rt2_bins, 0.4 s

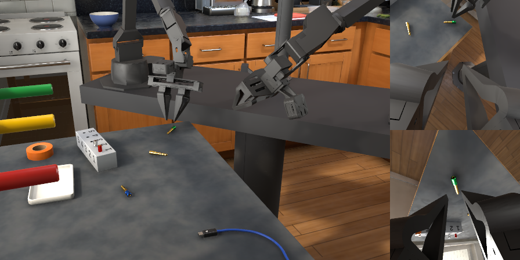R 312 -170 41, 41 3 -91, -6 100 1, 23. L 335 34 111, -18 -63 -76, -96 28 -1, 23. Camera 1178 315 433, -83 -39 -40, -43 90 0

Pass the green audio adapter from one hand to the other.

0 131 129 110 127 129 124 166 128 128 128 128 128 128 165
